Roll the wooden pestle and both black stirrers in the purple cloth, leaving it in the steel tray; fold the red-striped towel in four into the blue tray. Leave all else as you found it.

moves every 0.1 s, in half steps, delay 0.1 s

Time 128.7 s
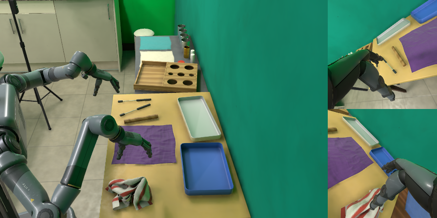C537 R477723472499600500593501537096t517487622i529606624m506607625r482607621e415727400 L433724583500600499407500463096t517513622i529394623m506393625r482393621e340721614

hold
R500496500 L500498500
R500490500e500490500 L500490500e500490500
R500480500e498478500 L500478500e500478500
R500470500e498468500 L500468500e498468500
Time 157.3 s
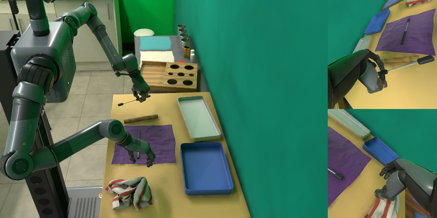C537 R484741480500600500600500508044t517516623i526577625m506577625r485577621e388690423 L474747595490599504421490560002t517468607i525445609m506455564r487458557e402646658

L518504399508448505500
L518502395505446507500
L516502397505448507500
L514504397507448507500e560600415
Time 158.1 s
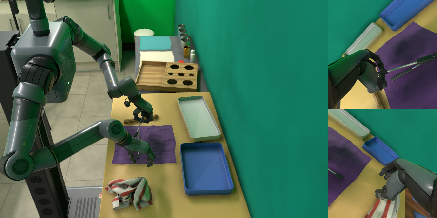C537 R484741480500600500600500508044t517516623i526577625m506577625r485577621e388690423 L481748549478597501404478484002t517468607i525445609m506455564r487458557e420691629

L506538440504472504500
L503556470502484502500
L501564492
L498554502
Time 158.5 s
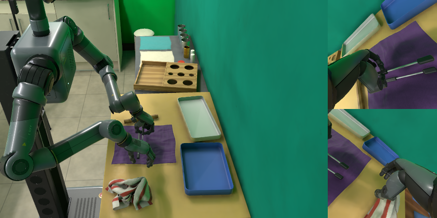C537 R484741480500600500600500508044t517516623i526577625m506577625r485577621e388690423 L482758538475597499409476466002t517468607i525445609m506455564r487458557e426699611

L498540502e498500500
L500530500
L500522500i499507496r500499499
hold
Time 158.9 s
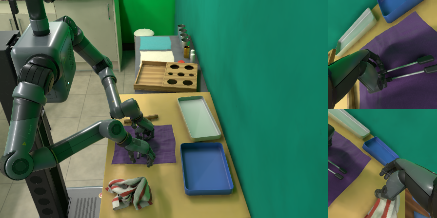C537 R484741480500600500600500508044t517516623i526577625m506577625r485577621e388690423 L482766538475597499409476466002t517468607i525445609m506455564r487458557e425700610

hold
hold
Li500506497
L500498502t500498499i500500498m500500503r500501503
Lt500505500i501490499m500502507r500503506
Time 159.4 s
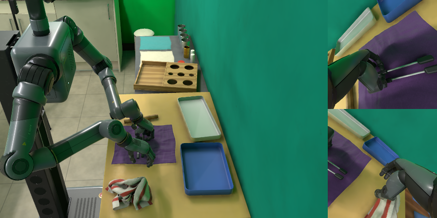C537 R484741480500600500600500508044t517516623i526577625m506577625r485577621e388690423 L482767538475597499409476466002t517468607i525445609m506455564r486457556e425700610

L500496500t500507499i501486500m500500508r500502506
L498484500t500510501i501486501m500500506r500501506
L498470500500502498500i501492501m500499505r500500505
L497458506499508494500t500504501i500497500
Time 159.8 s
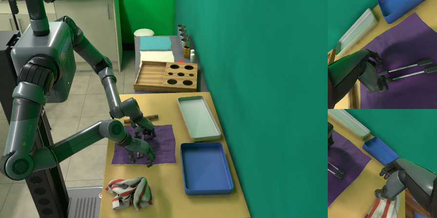C537 R484741480500600500600500508044t517516623i526577625m506577625r485577621e388690423 L482764538475597499409476467016t517475607i526431609m506456572r487459564e425700610

L497446514499516488500m500500502
L494450520498526482500r500500501
L494462522496534478500e486470565
L494474518496528482500e489474553
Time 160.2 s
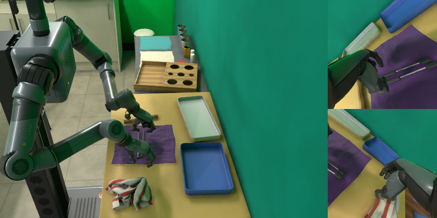C537 R484741480500600500600500508044t517516623i526577625m506577625r485577621e388690423 L481754542486599500403487481019t517478608i526429609m506456575r487460566e423697618

L497484512497516488500
L498494504499508494500
hold
L500500500
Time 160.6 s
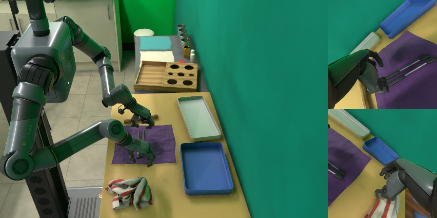C537 R484741480500600500600500508044t517516623i526577625m506577625r485577621e388690423 L481751544495600499400494493019t517478608i526429609m506456575r487460567e421693626

hold
hold
hold
Lt500500501i500499502m500500501
Lt500505508i500492510m500499512r500501505
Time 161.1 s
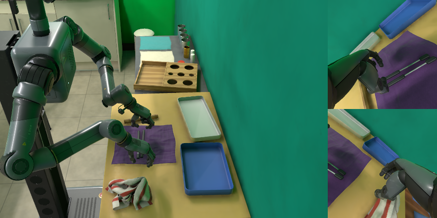C537 R484741480500600500600500508044t517516623i526577625m506577625r485577621e388690423 L481751544494600499400494493019t517478608i526429609m506456575r487460567e421693626

Lt500518514i502479515m500488532r500499524
Lt500528513i502471512m500460546r499473549
Lt500529506i502477505m500441537r496446550
Lt500520501m500448519r495436530
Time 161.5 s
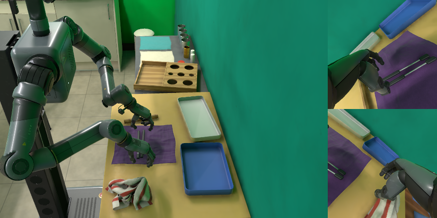C537 R484741480500600500600500508044t517516623i526577625m506577625r485577621e388690423 L481751544494600499400494493049t517493621i528409624m506446606r487459591e421693626

Li500496500m500475503
Li500496499m500489499r498483498
Lr499493498
Lt500499501i500503501m500501500r500500499
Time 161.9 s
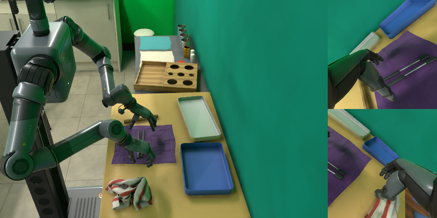C537 R484741480500600500600500508044t517516623i526577625m506577625r485577621e388690423 L481751544494600499400494493096t517513622i529396624m506397625r482397622e421693626

L500500504500506500500t500493502i499511501m500509500r500505500
L499498510500514500500t500488502i499515501m500512500r501512500
L498496520500524498500t500486501i499512500m500512500r501512500
L497496530498536498500i499510499m500512500r501512500
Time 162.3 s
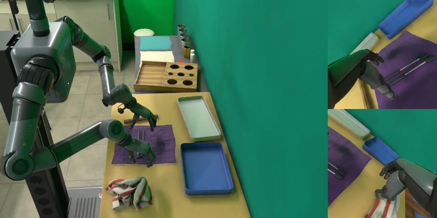C537 R484741480500600500600500508044t517516623i526577625m506577625r485577621e388690423 L481751545494600500400494498088t517508623i528405625m506402625r483401621e421692628

L496496538498546498500t500494500i500504500m500511500r501510500e492442562
L496496544498552498500i500505500m500505500r500505500
L496494544498554500500t500498498m500503500r500504500
L496494542498554500500t500499500i500501500
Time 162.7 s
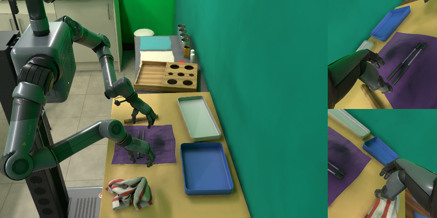C537 R484741480500600500600500508044t517516623i526577625m506577625r485577621e388690423 L480750553496600501405496530066t517497624i527414625m506415625r484414621e419681640

L496496542498554498500t500497500i500503500m500503500
L496496544498554498500t500497500i500501500m500501500
L496494542498554500500
L496494542498552500500t500497500e531410515
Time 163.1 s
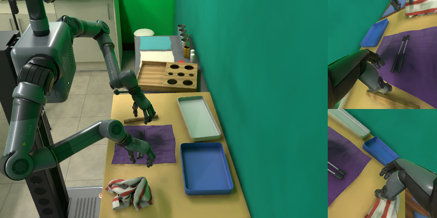C537 R484741480500600500600500508044t517516623i526577625m506577625r485577621e388690423 L479750562498600501425497566061t517494624i527417625m506417625r484416621e418665649

L496496540498550500500i500501500m500501500
L496496538498550500500t500500499i500499500m500499500
L499496530498540500500t500499500i500501500m500501500e560408478
Re500500500 L500496522498526500500t500499500i500499500m500499500e551430473
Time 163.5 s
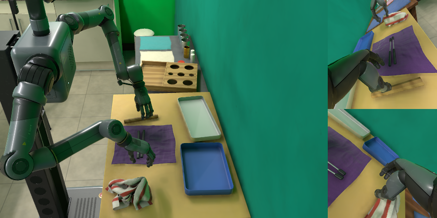C537 R484741480500600500600500508044t517516623i526577625m506577625r485577621e388690423 L478749571499600501457499590059t517492624i527417625m506417625r484416621e427645650

L497500514500520500500e554436463
Re500502498 L501500514502518498500e543452468
L502500518504518500500e504494496
L497498514502518502500e478526518
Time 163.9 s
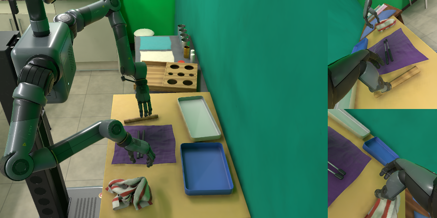C537 R484741480500600500600500508044t517516623i526577625m506577625r485577621e388691423 L479748576501600500473500596059t517491624i527416625m506416625r484416621e437631644

L492498515500516502500e472532521
L495498512498512500500e485518511
Le491506505
hold
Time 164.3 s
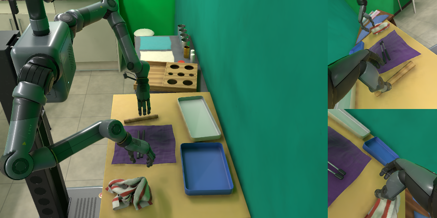C537 R484741480500600500600500508044t517516623i526577625m506577625r485577621e388690423 L477748579500600500485500599059t517491624i527416625m506416625r484416621e432636647

hold
L500514502t500499500i500501500m500501500r500501500
L498530504t500495500i500505500m500505500r500505500
L496544504
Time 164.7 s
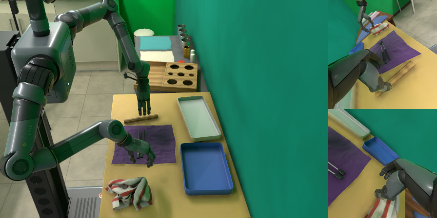C537 R484741480500600500600500508044t517516623i526577625m506577625r485577621e388690423 L478749579500600500485500599058t517491624i527416625m506416625r484416621e432637647

L498552504502498500500i500505500m500505500r500505500
L500550502t500496500i500505500m500505500r500505500
L500542502t500496500i500505500m500505500r500505500
L498534502i500505500m500505500r500505500
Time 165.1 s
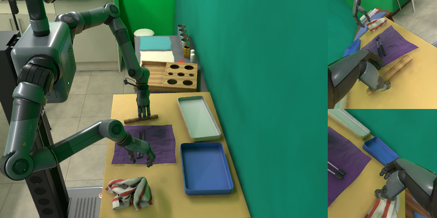C537 R484741480500600500600500508044t517516623i526577625m506577625r485577621e388690423 L477759579500600501484499599048t517486624i526422625m506422625r485422621e435644646

L500524500t500496500i500505500m500505500r500505500
L500514500t500496500i500505500m500505500r500505500
Lt499496500i500505500m500505500r500505500
Lt499495500i500505500m500505500r500505500
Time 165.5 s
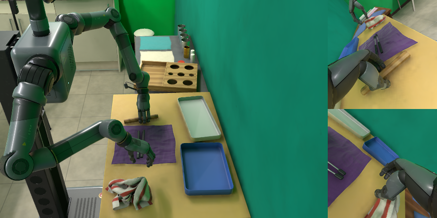C537 R484741480500600500600500508044t517516623i526577625m506577625r485577621e388690423 L477764580500600501484499599038t518482624i526428625m506428625r485428621e435648645

Li499505500m500505500r500505500
Lt500494500i499506500m500505500r500505500
Lt500493500i499506500m500505500r500505500
Li499506500m500505500r500505500
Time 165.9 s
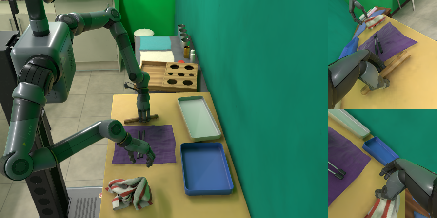C537 R484741480500600500600500508044t517516623i526577625m506577625r485577621e388690423 L477764579500600501484499599031t517481624i525432625m506434625r486434621e435648645

Lt500492499i499507499m500505500r500505500
L498506500t500491499i499507499m500505500r500505500
Li499507499m500505500r500505500
Lt500497499i500501500m500505500r500505500
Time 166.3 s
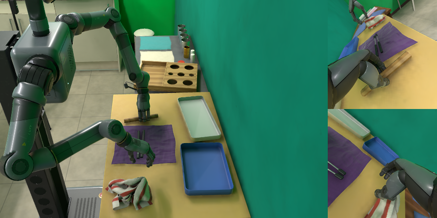C537 R484741480500600500600500508044t517516623i526577625m506577625r485577621e388690423 L477764580500600501484499599021t517477624i525439625m506440625r486440621e435648645

Li500499500m500503500r500505500
Lt500490498i500503499m500501499r500504500
Lt501483497i499506498m500502499
Lt501478495i499509497m500503498r500503499
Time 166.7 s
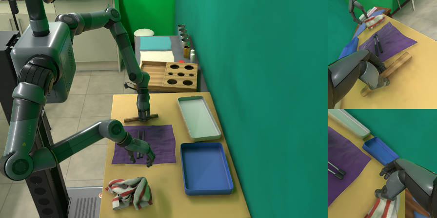C537 R484741480500600500600500508044t517516623i526577625m506577625r485577621e388690423 L477764580500600501484499599020t517478624i525441625m506443625r487445621e435648645

Lr500504498
L498504498i499509497m500504498
L498492498
L498476498r500503499e498482504
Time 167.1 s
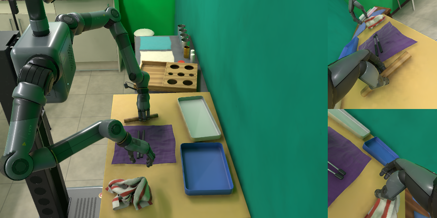C537 R484741480500600500600500508044t517516623i526577625m506577625r485577621e388690423 L477764580500600501484499599018t517476624i525441625m506443624r487446621e435648645

L500452498i499510497e493460509
L501434494e491448511
L499434486500494500500e497448506
L502446476500488500500e504448496
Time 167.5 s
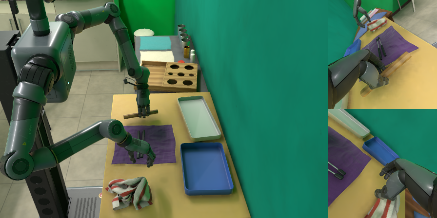C537 R484741480500600500600500508044t517516623i526577625m506577625r485577621e388690423 L477755579500600501484499599017t517475624i525441625m506443625r487445621e434640646

Re502500496 L506472478502484500500e515464489
L501488474500482502500e509484495
L495494469496482502500
L494498477498482502500
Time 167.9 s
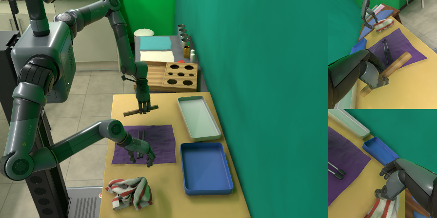C537 R484741480500600500600500508044t517516623i526577625m506577625r485577621e388690423 L478747575500600502473498596017t517475624i525441625m506443625r487445621e436633645

L499496488500480500500
L502496476500474498500e458560520
L502502454502462498500
L504504438502450500500
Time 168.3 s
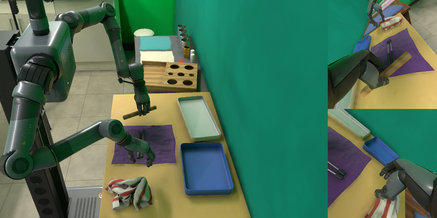C537 R484741480500600500600500508044t517516623i526577625m506577625r485577621e388690423 L477747569499600501458499591017t517475624i525441625m506443625r487445621e427645650

L505504432500444498500
L505504432500444498500
L505504432500444498500
L505504430500444498500
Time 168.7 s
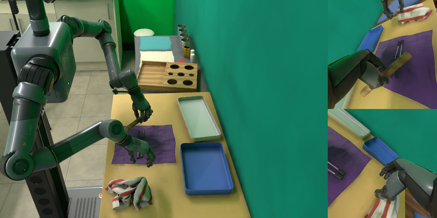C537 R484741480500600500600500508044t517516623i526577625m506577625r485577621e388690423 L478748554499600501426498567017t517475624i525441625m506443625r487445621e421669646

L503504428500444498500
L503504430500446498500e512580419
L502508434500448500500
L501520444500456500500
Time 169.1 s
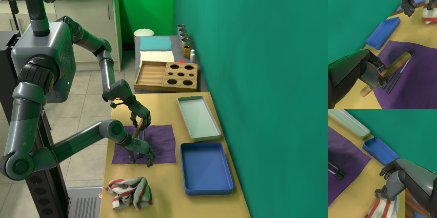C537 R484741480500600500600500508044t517516623i526577625m506577625r485577621e388690423 L479748539500600500405500531017t517475624i525441625m506443625r487445621e421688632

L501538464502474500500
L500548482502488500500
L499544494
L498534500
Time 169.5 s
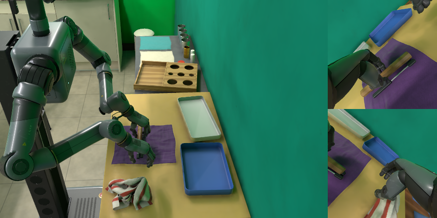C537 R484741480500600500600500508044t517516623i526577625m506577625r485577621e388690423 L480755531499600501400499509017t517475624i525441625m506443625r487445621e422698618

L500526502
L500518500
L498508500
Lt502481495r500505498
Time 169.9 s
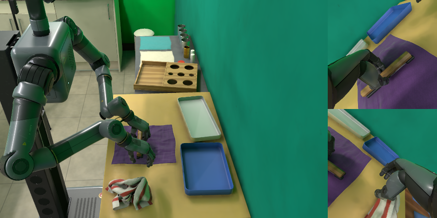C537 R484741480500600500600500508044t517516623i526577625m506577625r485577621e388690423 L480761531500600501400500509017t517475624i525441625m506443625r487445622e421699617

hold
hold
hold
R491504507t500496500i500504500m500504500r500504500 L500502500t501489498i500506498m500502499r500502499
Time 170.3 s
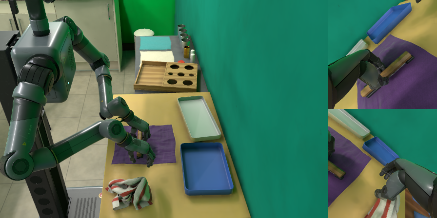C537 R484741480500600500600500508044t517516623i526577625m506577625r485577621e388690423 L479761531500600501400500509017t517475624i525441625m506443625r487445621e420699617

R478510518500500502500 L500500500t500499500i500501500m500501500r500501500
R459518534500500504500m500504500 Lt500501500i500499500m500499500r500499500e506496505
R439524546499500506500 L498498502t500501500i500498500m500498500r500498500
R430528556499500508500 L498490502t500501500i500498500m500497500r500497500
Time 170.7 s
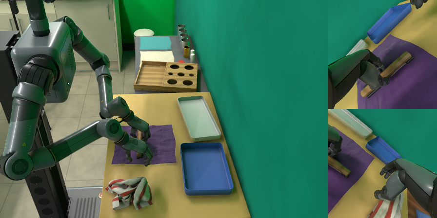C537 R479743484499600500600501508051t517513623i527581625m506580625r484581621e385691425 L480761530500600501400500509020t517477624i525440625m506442625r487445622e421699617

R424532561499500508500 L498478502t500502500i500497500m500497500r500497500
R428530557499500506500 L489462511500498500500t500506500i501490500m500489500r499493499
R435528552501500506500 L474456524500496502500t500510499i501485499m500488499r498482500
R452520538 L452472542500492504500t500512500i502483500m500484500r498478500
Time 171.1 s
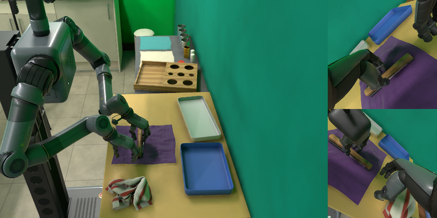C537 R463749496494600499600506507052t517513623i527581625m506581625r484581621e377695432 L478756532500600501400500508026t517479624i525436625m506437625r486441621e421698619

R470512523500500504500 L436492556499490506500t500508500m500487500e455486550
R485506511 L430500562501488508500t500502500e449482553
L432500562501488506500t500498500e445482549
R500500500 L434502556501488506500e445480545
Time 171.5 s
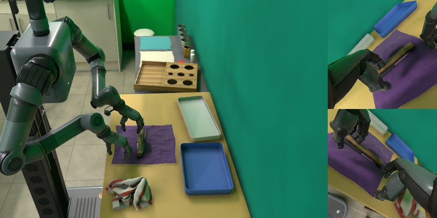C537 R456752502491600499599509507052t517513623i527581625m506581625r484581621e374696435 L466753543496600500400496501054t517490624i527420625m506421625r484420621e411695629

L443502549501490506500e452478540
L458500536502494504500e467482527
L474500522500496502500
R502500500 L489500509500498502500
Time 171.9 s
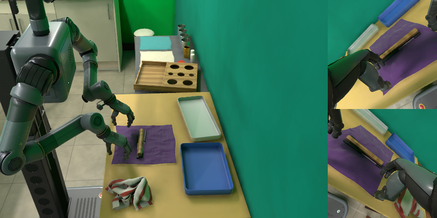C537 R456752502491600499599509507052t517513623i527581625m506581625r484581621e374696435 L453753554492600500401492493052t517488624i527419625m506419625r484419621e401691638

hold
L502500500
hold
R498500500 L500502500
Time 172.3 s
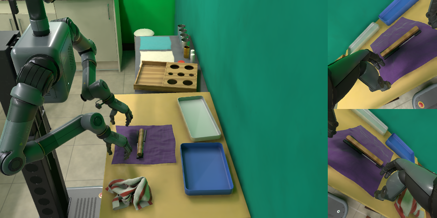C537 R456752502491600499599509507052t517513623i527581625m506581625r484581621e374696435 L452753555491600500401491492052t517487624i527419625m506419625r484419621e400690639

R492508501 L494508501
R484518502500498500500 L487518505
R474530503e486490497 L481530506
R469538505500500498500e484490498 L477536508
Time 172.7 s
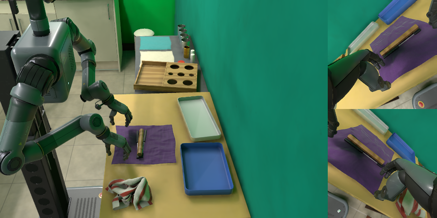C537 R454754503491600499599509508052t517513623i527581625m506581625r484581621e373696435 L451755555491600500401491492052t517487624i527419625m506419625r484419621e399690639

R478536504 L483536506
R490532501 L492532503
R498526500 L498526500
R500522500 L500522500
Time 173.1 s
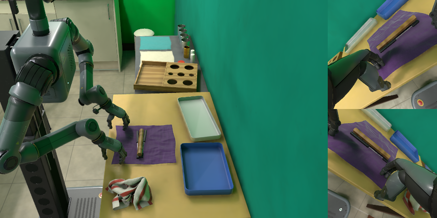C537 R449762503492600499599508508052t517513623i527581625m506581625r484581621e370694435 L447762557491600500401491493052t517487624i527419625m506419625r484419621e396691638

R500516500 L498516500i500499500
Li500497500m500499500
Rm500502501
Ri500503501
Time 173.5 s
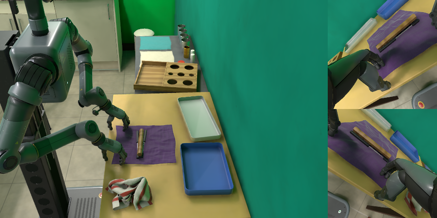C537 R450763504494600500600506508050t517513623i527579624m506580624r484581621e370695436 L447763556493600499401493492051t517487624i527420625m506419624r484419621e395691638

R496514498m500503501 L496514500m500499501
R486514497 L486514499i500497501
R476514498i500504500m500503501 L474512499i500497501m500499501e494500501
R462512496i500502500m500502501 L458512498e488500503
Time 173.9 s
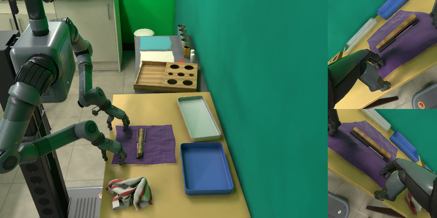C537 R449763503494600500600506508052t517512623i527581625m506581624r484581621e369694436 L447763556494600499400494492053t517487624i527419624m506419624r484419621e395691638

R450512495m500500501 L444512497e478500502
R444510495 L438510498i500503500e474498501
R446510495i500498500m500497501 L440510498502500504500i500504500e474498501
R460510494500500496500i500497501 L456510500503500494500m500502501e476502500
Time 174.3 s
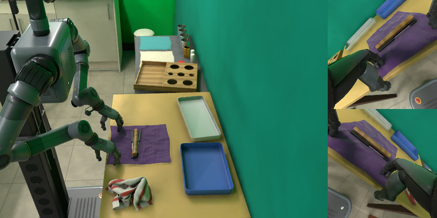C537 R441763503494600500600506508055t517512623i527584625m506585625r484581621e363690435 L437763555494600499400494493055t517487624i527415625m506417625r484419621e390691639

R474510496500500482500m500496501 L472512501504500484500i500504500m500503501e478504496
R482510496501500470500i500498500 L482512500503500472500i500504500m500503500e479506492
R488512499504500462500i500498499m500497500e478480502 L488512501504500462500e481510488
R494514499504498458500e496492496 L496514502504500458500i500501500e487514485
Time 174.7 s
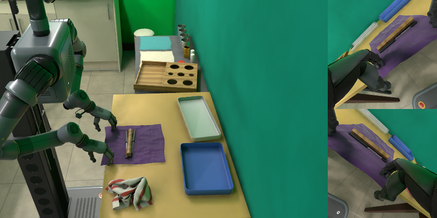C537 R436764502509600500599491507053t517512623i527581625m506582625r484581621e356684435 L431764555508600501401508492052t517487624i527419625m506418625r484419621e385691638

R504516500504498458500e517504492 L506514501504500456500i500499500e494518479
R510516501504500458500i500501500m500500499 L512516501502500456500m500499500e500520476
R516516500504500458500 L516516502502500458500e505522472
R520518500506498458500 L520516502504500460500e509526471
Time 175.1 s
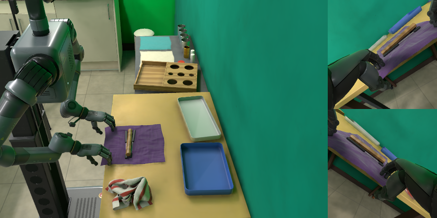C537 R437767502540592502591460507051t517512623i527580624m506580625r484581621e358685434 L433767555540591504409541493051t517487624i527420625m506420625r484419621e384695634

R522518502506498462500m500501500 L522516502504500462500
R520512502503500470500 L518514502503500470500
R514508503502500482500 L514508501502500482500
R508504501501500492500
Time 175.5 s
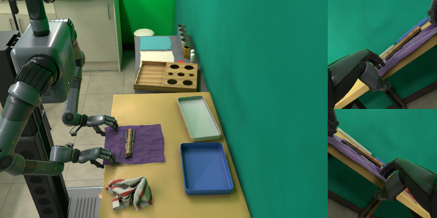C537 R442769503564576505576435506052t517512623i527581625m506581624r484581621e367692435 L438769556564576505424564494052t517487624i527419625m506419625r484419621e385701627

R502502500 L502502500500500498500
hold
hold
hold
